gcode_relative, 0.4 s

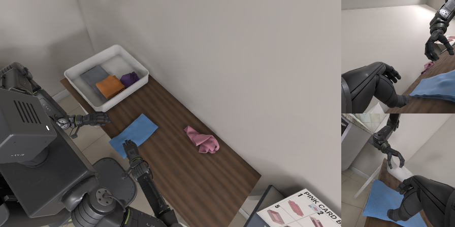R 287 -46 872, 11 36 -92, 28 88 38, 47, tips 13 11 104, 18 71 105, 3 72 105, -11 71 102, -23 70 93. L 295 151 896, 65 -45 -61, -50 35 -79, 41, tips 13 -12 104, 18 -66 105, 3 -66 105, -11 -67 102, -23 -68 92. Base. Camera 188 -304 1828, 40 24 -89, 70 -70 13

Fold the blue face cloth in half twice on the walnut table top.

T1 G91 G1 X-19.3 Y-9.7 Z-3.4 A8.4 B-2.9 C-9.5 S47.7
T1 M100 (thumb) 0.0 -8.1 0.0
T1 M100 (index) 0.0 0.8 0.0
T1 M100 (middle) 0.0 0.1 0.0
T1 M100 (little) 0.8 -1.0 0.3
T2 G91 G1 X-19.0 Y-17.3 Z-13.9 A-1.2 B-1.9 C-1.4 S41.0
